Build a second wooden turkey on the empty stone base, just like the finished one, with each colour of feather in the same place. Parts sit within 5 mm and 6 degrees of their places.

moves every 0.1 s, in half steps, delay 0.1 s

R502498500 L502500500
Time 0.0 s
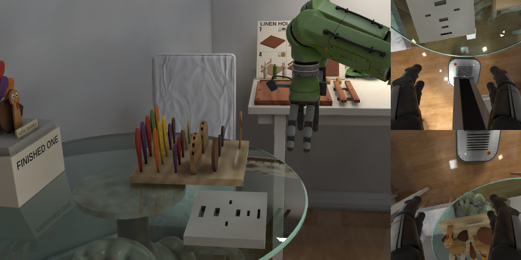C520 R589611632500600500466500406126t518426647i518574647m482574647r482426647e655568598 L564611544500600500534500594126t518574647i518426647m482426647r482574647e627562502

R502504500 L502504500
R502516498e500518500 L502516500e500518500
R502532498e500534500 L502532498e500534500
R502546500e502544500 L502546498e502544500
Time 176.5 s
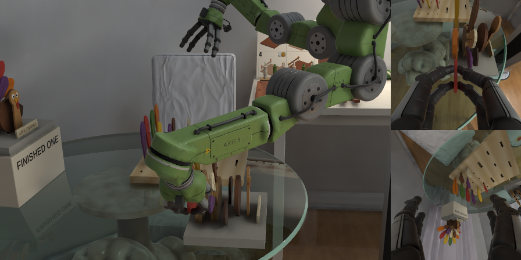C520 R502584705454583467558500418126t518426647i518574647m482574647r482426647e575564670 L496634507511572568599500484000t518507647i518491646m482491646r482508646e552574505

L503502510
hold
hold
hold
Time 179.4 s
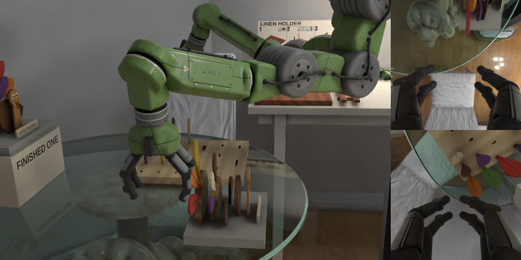C520 R487609686464590526431493428018t518481646i518515646m482515646r482485646e575582642 L481610476502599515599500485079t518548647i518453647m482453647r482547647e546561504

R488520485497538496500i500502501 L482466482482500502500
R490522485497538496500t500501500 L486472486490500501500
R490522485497538496500 L493484491
R488520485497536496500
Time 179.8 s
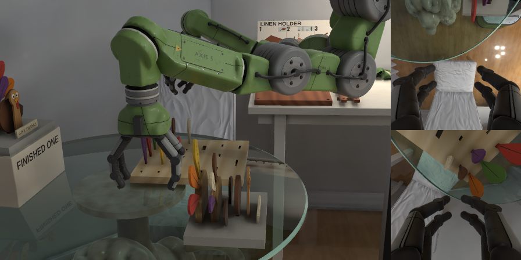C520 R484613683474591532415494447019t518482647i518517647m482517646r482483646e570580640 L477603472500600501599500485079t518548647i518453647m482453647r482547647e543560505

R488520487498536498500
R491522489498538498500
R491524489497538496500
R491524489497538496500
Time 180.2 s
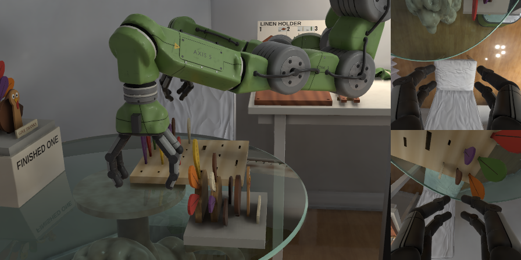C520 R481619680487592537403496476019t518483647i518518647m482517646r482483646e563577639 L476602471500600500599500485079t518548647i518453647m482453647r482547647e543560505

R493524491497536496500 L502498502
R493526491497534496500
R495532493498528498500
R497536494498522500500
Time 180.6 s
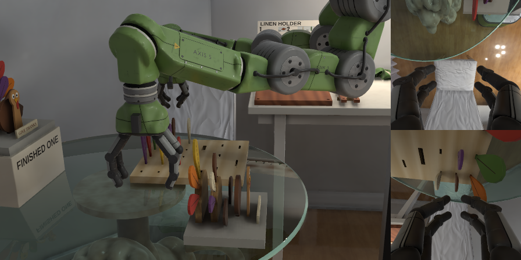C520 R480624678501593537400500503019t518483647i518518647m482517646r482483646e555572639 L476602471500600500599500485079t518548647i518453647m482453647r482547647e543560505

R500536498498514500500
R500530500
R502518500
R504506499500500500500
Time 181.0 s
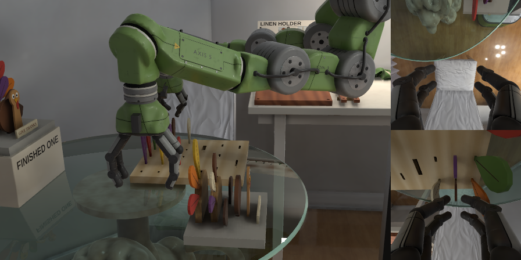C520 R479631677506593536401500515019t518483647i518518647m482517646r482483646e551572639 L476602471500600500599500485079t518548647i518453647m482453647r482547647e543560505

hold
R502498502
R502500502e496488503
R503510504e496492503
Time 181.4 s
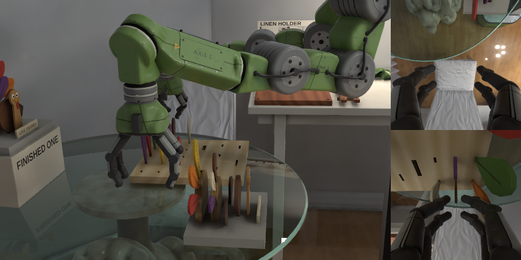C520 R479633677506593536401500515019t518483647i518518647m482517646r482483646e551572639 L476602471500600500599500485079t518548647i518453647m482453647r482547647e543560505

R501520504498500502500e496504503 Le498498500
R503534504
R502538502
R502536502
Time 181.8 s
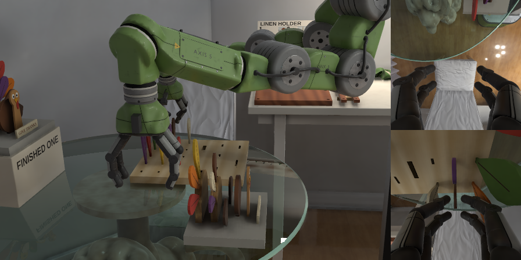C520 R479638677505593535401500515019t518483647i518518647m482517646r482483646e551573640 L476602471500600500599500485079t518548647i518453647m482453647r482547647e543559505

R502526500
R502512500
hold
hold
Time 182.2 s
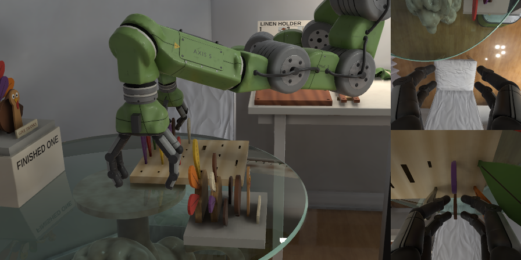C520 R479643677505593535401500515019t518483647i518518647m482517646r482483646e551574640 L476602471500600500599500485079t518548647i518453647m482453647r482547647e543559505

hold
hold
R503500504
hold
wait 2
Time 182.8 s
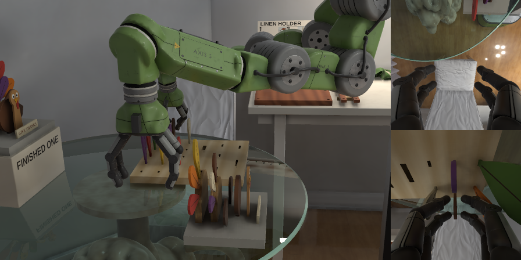C520 R479643678505593535401500515019t518483647i518518647m482517646r482483646e551575640 L476602471500600500599500485079t518548647i518453647m482453647r482547647e543559505

Rt500505500i500494500m500496500r500504500
hold
Rt500505500i500494500m500496500r500504500
Rt500505500i500494500m500496500r500504500
Rt500505500i500494500m500496500r500504500
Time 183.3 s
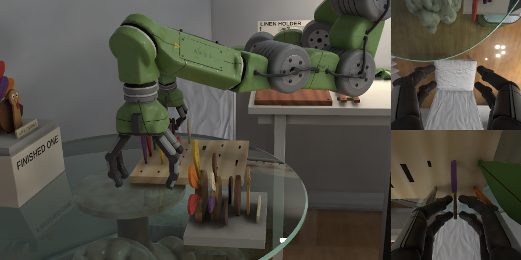C520 R479643678505593535401500515009t518488647i518512647m482513646r482487646e551575640 L476602471500600500599500485079t518548647i518453647m482453647r482547647e543559505

R502498502t500505500i500494500m500495500r500505500
Rt500500499i500499499m500495500r500505500
Rt500502499i500496498m500499500r500501500
Rt500508497i500488495m500492496r500508496
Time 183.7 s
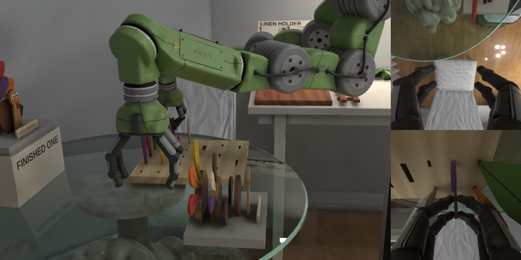C520 R479643678505593535401500515003t518490647i518510648m482510647r482490647e551574640 L476602471500600500599500485079t518548647i518453647m482453647r482547647e543559505

Rt500513494i500482491m500485492r500515492
Rt500516493i500478489m500481490r500519490
hold
R502490502
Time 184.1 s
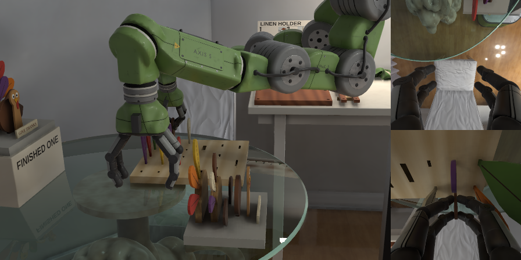C520 R479643678505593535401500515001t518492647i518508647m482508646r482492646e551574640 L476602471500600500599500485079t518548647i518453647m482453647r482547647e543559505

R502472502
R504460499
R507456493
R515464478498502500500
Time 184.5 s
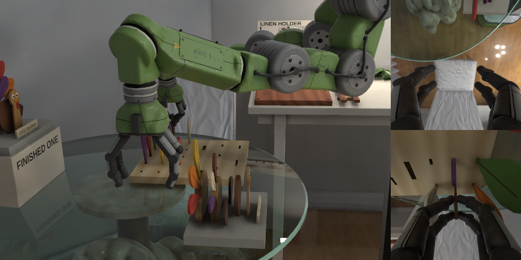C520 R479638678505593535401500515000t518492647i518508647m482508646r482492646e551573640 L476602471500600500599500485079t518548647i518453647m482453647r482547647e543559505

R526476456492502501500
R538486438484500502500
R545488426474500503500
R548492419464500505500
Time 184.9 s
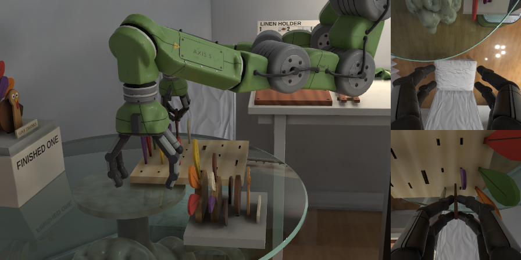C520 R483633669504595530401499515000t518492647i518508647m482508646r482492646e558573637 L476602471500600500599500485079t518548647i518453647m482453647r482547647e543559505

R548494419460500505500
R548496419460500505500
R548498419458500505500
R548500419458500505500
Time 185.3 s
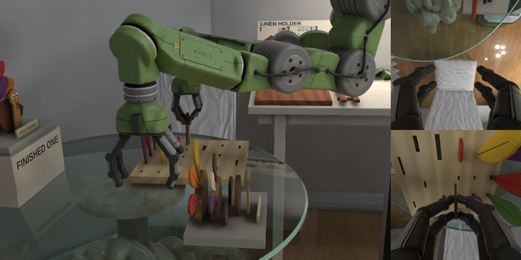C520 R492631653500600508401499515000t518492647i518508647m482508646r482492646e570574635 L477602471500600501599500485079t518548647i518453647m482453647r482547647e543559505

R548500417458500505500
R545500415458500505500
R545500415458500504500
R543502416458500505500
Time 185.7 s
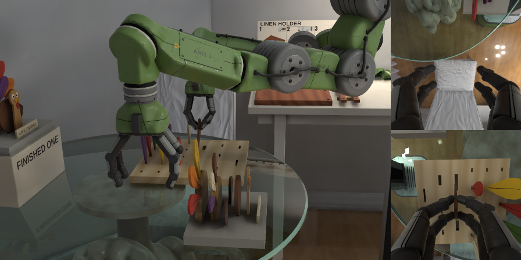C520 R503631632495597476401498515000t518492647i518508647m482508646r482492646e582574633 L476602471500600501599500485079t518548647i518453647m482453647r482547647e543559505

R541504416458502505500
R541508414458500505500
R539508412458500505500
R534512409458500505500
